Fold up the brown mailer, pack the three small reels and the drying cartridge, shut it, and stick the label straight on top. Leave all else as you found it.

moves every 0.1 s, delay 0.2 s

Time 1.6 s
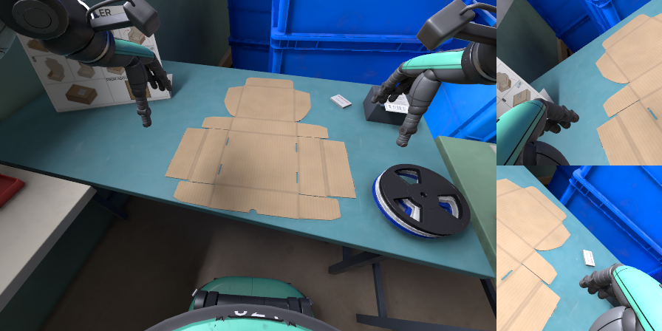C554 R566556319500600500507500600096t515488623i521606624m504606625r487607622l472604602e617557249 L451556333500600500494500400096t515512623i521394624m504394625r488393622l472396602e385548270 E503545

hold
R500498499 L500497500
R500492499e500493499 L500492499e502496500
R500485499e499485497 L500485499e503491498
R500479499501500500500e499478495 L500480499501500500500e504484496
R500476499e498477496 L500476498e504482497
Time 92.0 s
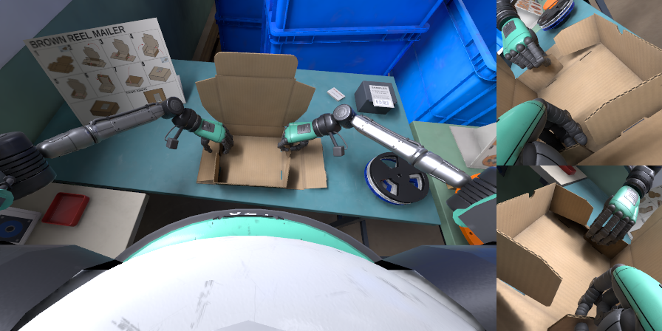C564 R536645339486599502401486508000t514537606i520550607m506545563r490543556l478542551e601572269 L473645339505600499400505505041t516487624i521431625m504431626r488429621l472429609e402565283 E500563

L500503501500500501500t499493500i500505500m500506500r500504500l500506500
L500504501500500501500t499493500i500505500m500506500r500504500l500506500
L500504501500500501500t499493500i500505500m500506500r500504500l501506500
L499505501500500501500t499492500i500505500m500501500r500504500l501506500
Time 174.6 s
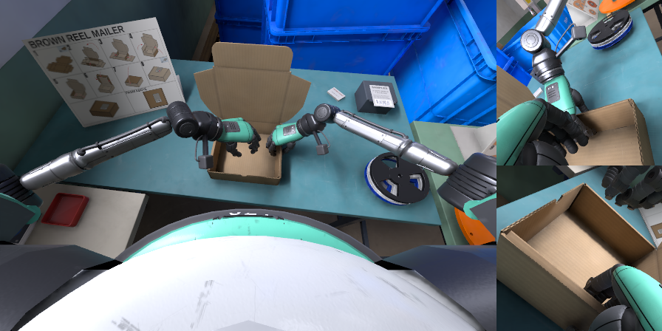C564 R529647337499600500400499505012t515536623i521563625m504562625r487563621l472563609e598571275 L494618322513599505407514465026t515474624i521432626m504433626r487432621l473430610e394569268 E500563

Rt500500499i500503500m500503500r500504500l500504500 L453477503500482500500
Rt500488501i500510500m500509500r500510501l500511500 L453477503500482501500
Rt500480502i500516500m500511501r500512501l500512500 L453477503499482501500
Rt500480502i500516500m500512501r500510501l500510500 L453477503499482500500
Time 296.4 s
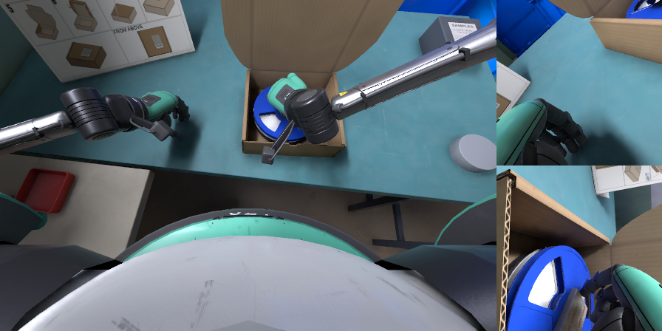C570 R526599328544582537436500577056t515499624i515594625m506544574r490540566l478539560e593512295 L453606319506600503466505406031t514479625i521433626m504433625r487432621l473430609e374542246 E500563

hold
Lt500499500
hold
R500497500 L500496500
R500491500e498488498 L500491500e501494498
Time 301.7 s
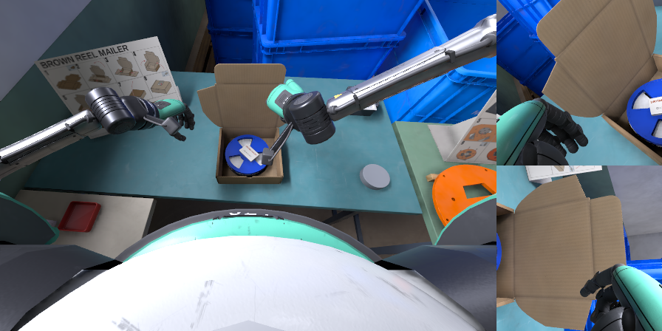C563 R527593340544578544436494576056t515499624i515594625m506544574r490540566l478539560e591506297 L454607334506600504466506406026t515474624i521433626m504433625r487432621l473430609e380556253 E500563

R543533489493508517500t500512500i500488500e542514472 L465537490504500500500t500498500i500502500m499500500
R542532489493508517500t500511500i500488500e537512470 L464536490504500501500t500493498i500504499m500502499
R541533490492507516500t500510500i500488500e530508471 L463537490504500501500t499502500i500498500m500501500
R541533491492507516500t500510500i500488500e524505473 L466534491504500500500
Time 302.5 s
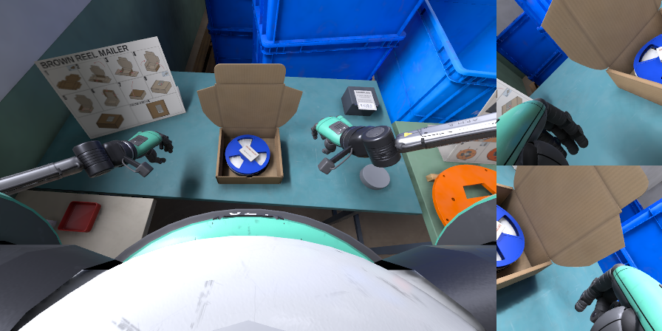C563 R558620332511597521457485589022t515520625i515569626m506544574r490540566l478539560e615513277 L431631329505599513466514407022t515471624i521435625m504434625r487434621l473432609e374546242 E500563

R526520493496504509500t500501500i500497500m499500500r500500501l501500500e510514481 L500499500
R509507497t500503499i500497499m499500500r500500501e504505492
Rt501515496i501489496m500500498r500500498l500500499e500500500
Rt500500501i500502500m501500500r499500500l500500501
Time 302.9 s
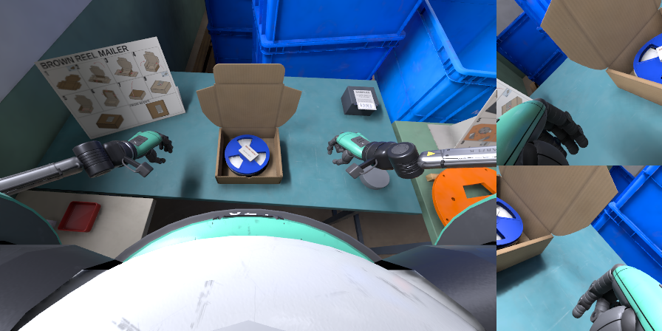C563 R570631328495599513466486593010t515528624i516561624m506544574r490540565l479539559e622521265 L430631329505599513466514407023t515472624i521434625m504434626r487434621l473432609e373546242 E500563

R499499501500500500500t500503500i500497500r500500499l500500499
Rt500492502i499509503m500500502r500500501l500500501
Rt500496501
hold
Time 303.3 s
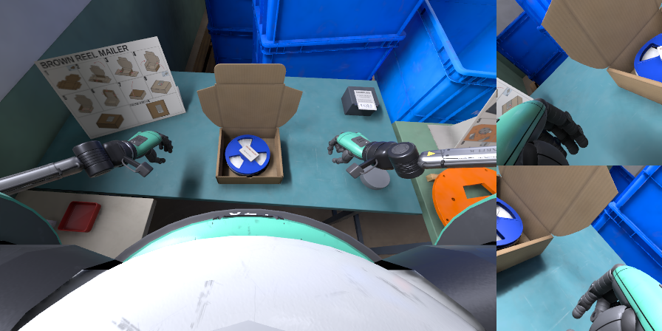C563 R570631328495599513466486593006t515532624i516560624m507544574r490540565l479539559e622522265 L430631329505599513466514407023t515472624i521434625m504434626r487434621l473432609e374546242 E500563

R500499499
R501499499 L500499501
hold
hold
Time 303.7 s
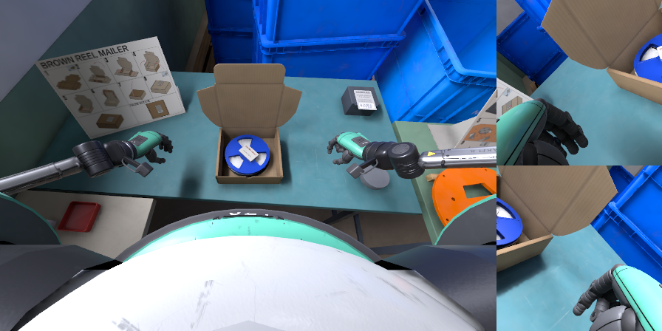C563 R570631328495599513467486593012t515528625i516565625m506544575r490540566l479539560e622521265 L430631329505599513466514407023t515472624i521434625m504434626r487434621l473432609e374546242 E500563

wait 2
R504499501500501499500
R512497503501503497500e504502490
R520495504502504495500e507505481
R527495503503505495500e508505476
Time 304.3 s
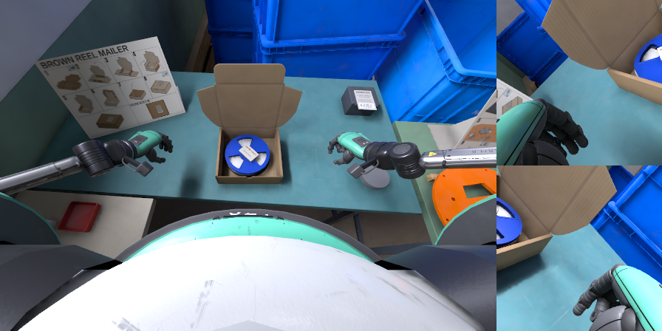C563 R571631328496599513467486593012t515527625i516565625m506544575r490540566l479539560e622521264 L430631329505599513466514407023t515472624i521434625m504434626r487434621l473432609e374546242 E500563

R530495501502506494500e507507473
R530496500501507493500e508512468
R526498497500506494500e508519465
R520500495500505496500e504523465 L500500500
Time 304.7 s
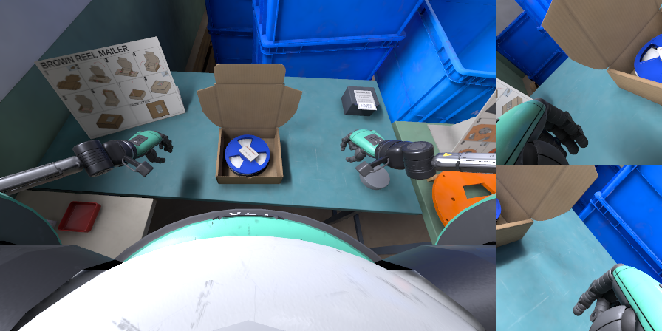C563 R583629330505599516473486595012t515528625i516565625m506544575r490540566l479539560e626524254 L430631329505599513466514407023t515472624i521434625m504434626r487434621l473432609e374546242 E500563

R510502494499503498500e500528466
R500504494498501500500e497533470
R488505496498498502500e494536474
R479505499498496504500e491538479
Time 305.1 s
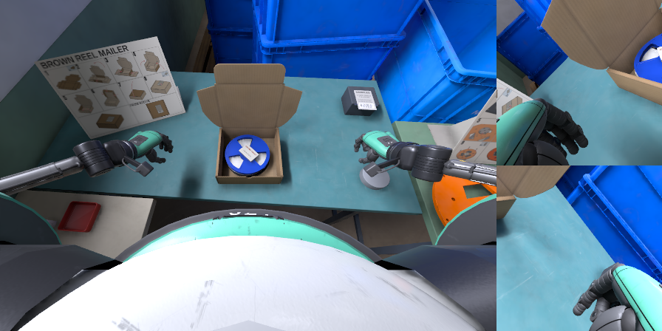C563 R592629327512598514480488597012t515528625i516565625m506544575r490540566l479539560e628533239 L431631329505599513466514407023t515472624i521434625m504434626r487434621l473432609e374546242 E500563

R473504501499494506500e489537485
R470502503500493506500e488533491
R470500504501493506500e489527494
R474497505501493505500e490522497
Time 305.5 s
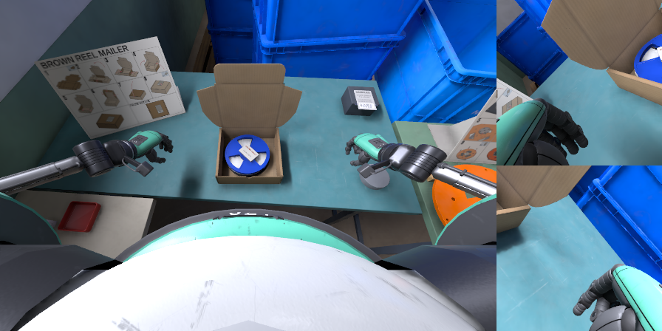C563 R584631326505599512476490596012t515528625i516565625m506544575r490540566l479539560e624549230 L430631329505599513466514407023t515472624i521434625m504434626r487434621l473432609e374546242 E500563

R480497503501495504500e492516498
R488498502501497503500e496509499
hold
R500500500
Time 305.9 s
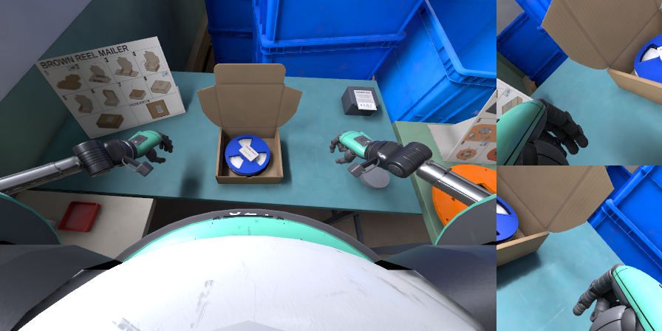C563 R572631328497599512468487594012t515528625i516565625m506544575r490540566l479539560e620559229 L431631329505599513466514407023t515472624i521434625m504434626r487434621l473432609e374546242 E500563

hold
R500500500
hold
Rt500496501i499507502m500500504r500500501
Rt500484502i500520502m499505522r500497512l501498505
Rt500471500i501530500m497528543r498508537l501500525
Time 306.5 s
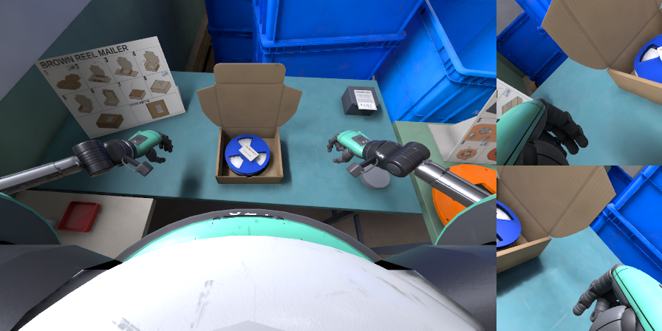C563 R571631328495599513467486593012t515528625i516565625m506544575r490540566l479539560e619560229 L430631329505599513466514407023t515472624i521434625m504434626r487434621l473432609e374546242 E500563

Rt500466497i504532497m497552544r497539554l497523546
Rt500474497i506522497m497555528r496565542l492558540
Rm501537509r499552520l492561519
Rm501517500r501528501l496539499
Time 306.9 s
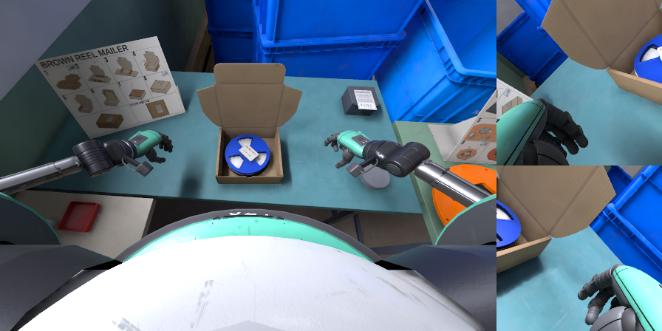C563 R571631328495599513467486593064t515502626i516594626m503567617r489547603l480539586e619560229 L430631329505599513466514407023t515472624i521434625m504434626r487434621l473432609e374546242 E500563

Rr501513498l501513495
R499498503500501501500t500507501i500498501m501499499r500502498l501497501 L501499503500499499500
R495492518498506509500t500512501i500492501m500491500r500494499l500491504 L505492518499494491500
R491486534496512518500t500515501i500489501m500488500r500489500 L510485534497488482500
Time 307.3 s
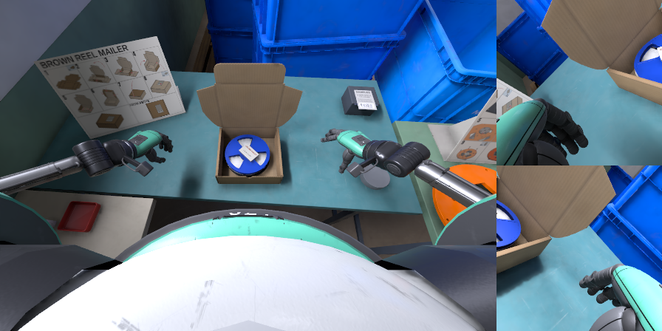C563 R571631328495599513467486593096t515488623i521605624m504605625r488601623l472598606e619560229 L431631329505599513466514407023t515472624i521434625m504434626r487434621l473432609e374546242 E500563

R489482543496515523500t500513500i500488500m500488500r500488500l500492502 L512482542495485478500
R489482545496515523500t500513500i500489500m500488500r500488500l500490501 L513482543495484477500
R489482544496515523500t500513500i500489500m500488500r500489500l500489500 L513482542496484477500
R489482542496516523500t500513500i500488500m500488500r500488500l500490500 L513482542496484477500
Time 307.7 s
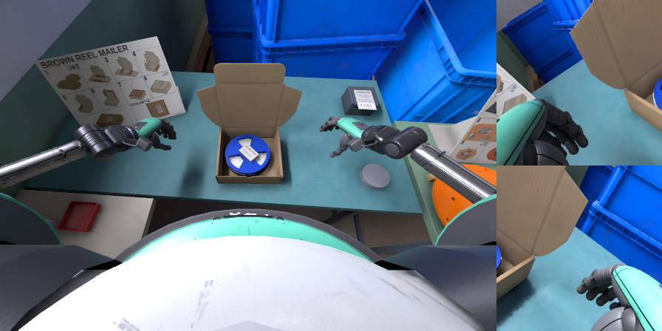C563 R567627338479597511481485597080t515501624i521596626m504595625r488595622l472590609e616566236 L434626339521597511480516403023t515472624i521434625m504434626r487434621l473432609e376552247 E500563

R488483541496516523500t500511500i500489500m500488500r500488500l500490500 L513482541496484478500
R488483541496515522500t500509500i500488500m500488500r500488500l500490500 L513482540496484478500
R487484540496514521500t500509500i500488500m500488500r500489500l500496500 L514484539496486479500
R485487535496511519500t500501500i500498500m500499500r500496500 L516487534497489481500
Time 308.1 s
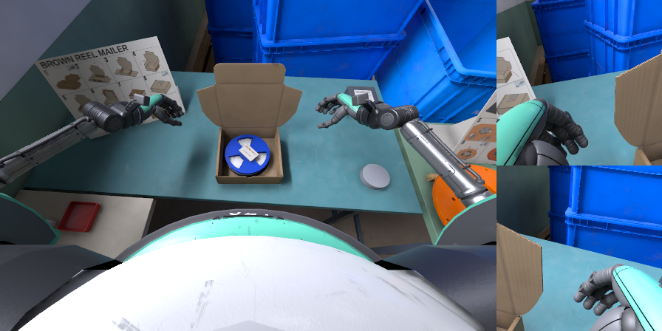C563 R561619357450585513508489599050t515516624i521581626m504581625r488580622l472577610e607576246 L441618357550585513508510401023t515472624i521434625m504434626r487434621l473432609e382561254 E500563

R477497519498500512500t501512497i500493498m500497499r500496500l500499500 L524497518498499488500
R469506502500491504500t500502500i500496500m500496500l500498500 L531506503500509496500
R468509496500492500500t500504499i500496499m500497499 L532508497501509500500e510504512
R471507497t501512497i500492499m500495499 L529508497
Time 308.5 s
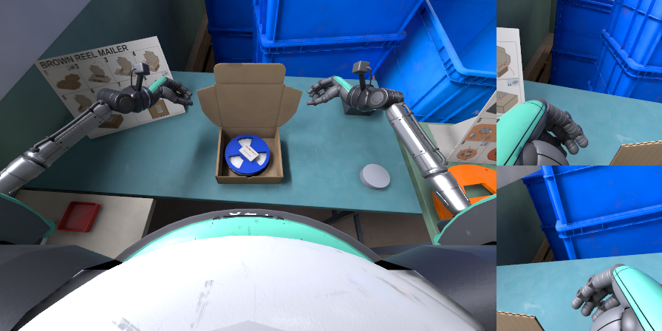C563 R552612372428567517524501597031t515525624i521571625m504571625r488569622l472571610e598582257 L450612372572567517524499403022t515472624i521434625m504434626r487434621l473432609e390569262 E500563

R473507499t500498500i500501500m500501500 L528508498
R475507499t500507499i500496500m500497500 L525508499
R484504500t501513496i500492498m500495499 L516504500
Rt502518494i499490497m500494498
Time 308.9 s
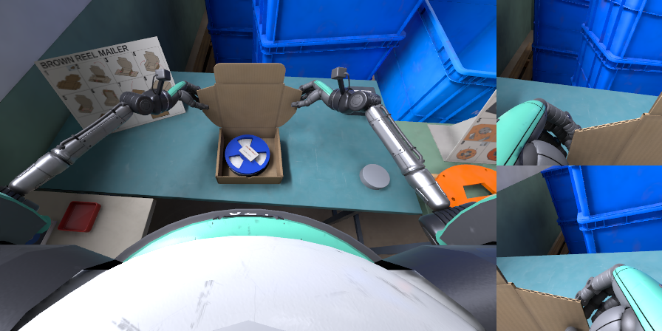C563 R539616372427567512517502598015t516535622i521563624m504566624r488567622l472569610e593584260 L463616372573567512517499401022t515472624i521434625m504434626r487434621l473432609e396573266 E500563

R500500500t499491502i500504501m500501501
Rt498482505
Rt498479506i501509503m500504502
Rt500493502i500503501
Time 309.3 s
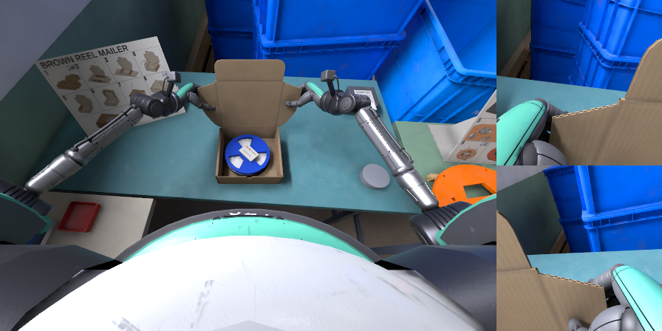C563 R535618371427567512517502598001t516543620i521558623m504561623r488567622l472569610e590586260 L467617372573567512517499401022t515472624i521434625m504434626r487434621l473432609e398575266 E500563

Rt500507500i500495500m500495500r500495500l500494500 Lt500495500i500504500m500505500r500505500l500505500
Rt501511499i500493500
Ri500493500m500495500r500495500l500494500 Lt500495500m500506500l500505500
Rt500507500i500494500m500495500r500494500l501494500 Lt500495500i500504500m500506500r500505500l500505500
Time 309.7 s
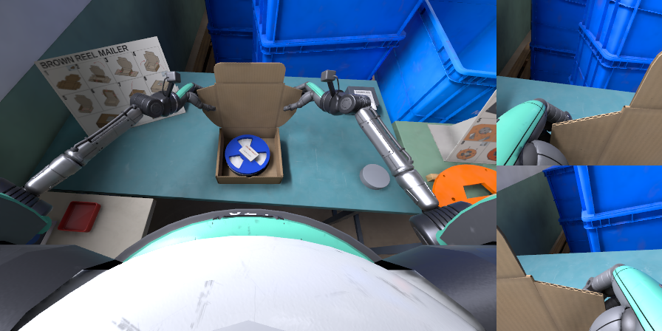C563 R535618372427567512517502598024t515526625i521565626m504565625r488566622l472568610e590586260 L467617372573567512517499401021t515471624i521435625m504435626r487435621l473433609e398575266 E500563

Rt500505500i500493500m500495500r500495500l501494500 Lt500496500i500504500m500506500r500505500l500505500
Rt500505500i500493500m500495500r500494500l500494500 Lt500496500m500506499r500505500l500506500
Rt500500499i500494499m500495499r500494500l500494499 Lt500496500i500504500m500506499r500505500l500506500
Rm500495500r500494500l500499499 Lt500496500i500504500m500505500r500505500l500506500
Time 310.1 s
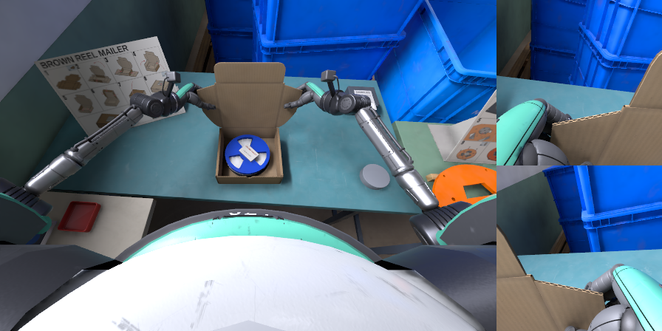C563 R535618372427567512517502598006t515536625i521557626m504558625r488558622l473559610e590586260 L467617372573567512517499401008t515465624i521440625m504443626r487442621l473440609e398575267 E500563

Rt500510497i500496498m500499499r500493500l501498499 Lt500499500i500504500m499500500r500505500l500500499
Rt502522493i499491496m500498498r500496499 Lt500500499i500504500m500499499r500501500
Rt504532487i498486494m500495497r501494497l500499500 Li500504500m500498499
Rt504533485i498484493m501494497r501492496 Lt501492498i500502499m501503499r501502499
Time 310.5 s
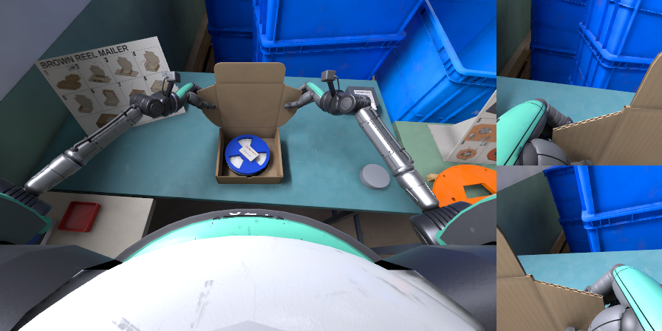C563 R535618372427567512517501598001t515536625i521551625m504552625r487553623l473556609e590586260 L467617372573567512517499401002t515463625i521445625m504447626r487446622l472445610e398575266 E500563

Ri499483492l500499500 Lt502481494i500507497m500507498r501504499
R501500500500500500500i501482492r502493497 Lt503471488i499512494m501509497r501505498
Rr502493497 Lt504470485i499514493m501510495r501506498
Ri496483492l500499500 Lt504471486i499514493m501510495r501506497
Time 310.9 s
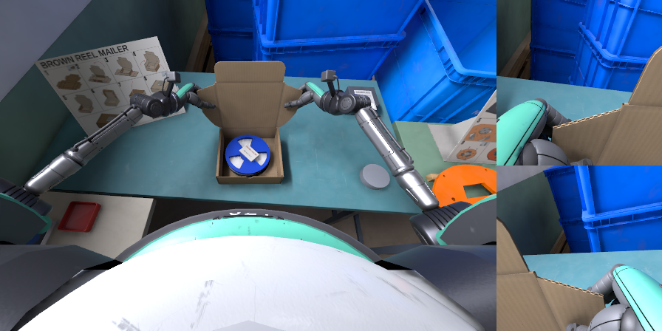C563 R535618372427567512517501599000t515539624i521551625m505552624r486552622l473555609e590586260 L467617372573567512517499401000t515461624i521447625m504447625r487446622l472443609e398575267 E500563

R499499499500504500500 L501500499499496500500
R498499497500512500500 L502500497499489500500
R497499495500517500500 L503500496499483500500
R496498495500519500500 L503500496500481500500
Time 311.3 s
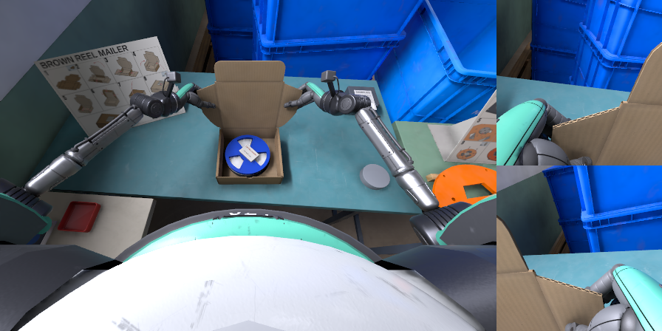C563 R535618371427567513519501598000t516539625i522551626m505552624r487552622l473554609e590586259 L467617371573567513519499402000t515460624i521448625m505447625r488447622l472443609e398575266 E500563

R495498496500519500500 L504500496500480500500
R495499497500519501500 L505500497500480499500
R495499497500520501500e462514484 L505500497500480499500
R495499497500520501500i497483491l501498499e466510488 L505499497500480500500
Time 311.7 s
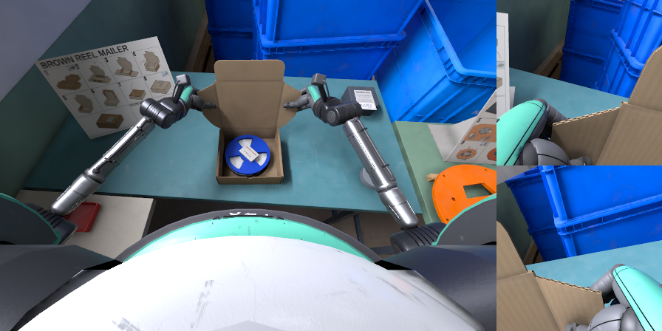C563 R535618371434568531543501590000t515539625i522551625m505552624r487552622l472555609e581593252 L467617371566568531543499410000t515460624i521448624m504447625r487446622l472443609e407586258 E500563

R495499497500520500500e470508491 L506499497500480500500
R494499498500520500500e471506494 L506499498500480500500
R494499498500519501500e473504497 L506499498500480499500
R494498498501519501500e476502499 L506499498500480499500e527505501
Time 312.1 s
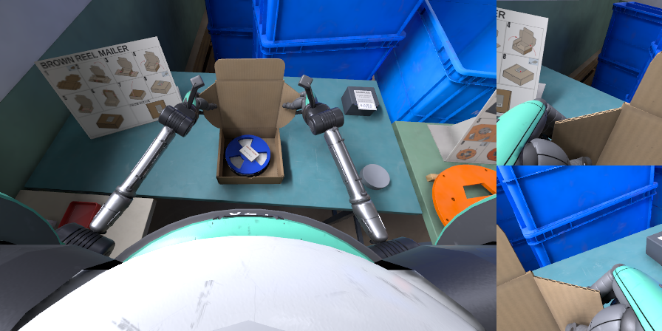C563 R534618370445568548567501574000t515539625i521551625m505552624r487552622l473554609e567598246 L468618370555568548567499425000t515460624i521448624m504447625r487446622l472443609e422594251 E500563

R494499498501520501500e478501503 L506499498500481500500e515501509
R493499499500520501500e480500507 L506499499501481500500i499513494m500511494e510499515
R493499499500519501500l501500500e483499511 L506499500500480500500e510497519
R493499499500519500500e485497513 L506499500500480500500e511495522
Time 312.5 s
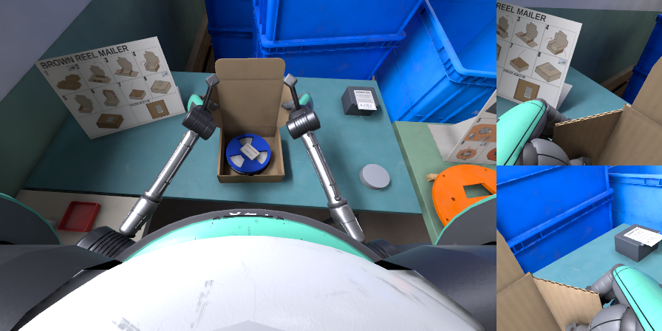C563 R533618369461568562585500553000t515539625i521551625m505552624r487552622l473554609e557599246 L469618369539569561585499447000t515460624i521448624m504447625r487446622l472443609e432597251 E500563

R494499500500515500500e488497512 L505499500500485499500e509495518
R496498500501508501500e493498507 L503499500500492499500e505498510
R498499499m499495498l499500500
hold
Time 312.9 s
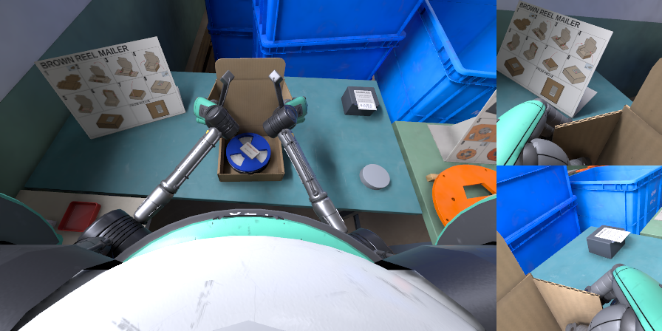C563 R532618369478568570595500530000t515539625i521551625m505552624r487552622l474554609e552598250 L471618369522568570595500470000t514460624i521448624m502447625r487446622l472443609e436595259 E500563

hold
Rt502516494i499491496m501498499r501496498 Lt502485494i499506497m502506497r500503499
Rt501500500i500499500m501500500r500499500l501500500 Lt501500500i500501500m500501500r500501500
R499499500t500499500i500501500m501501500r500501500l501501500 Lt500501500i500499500m500499500r500499500l500499500
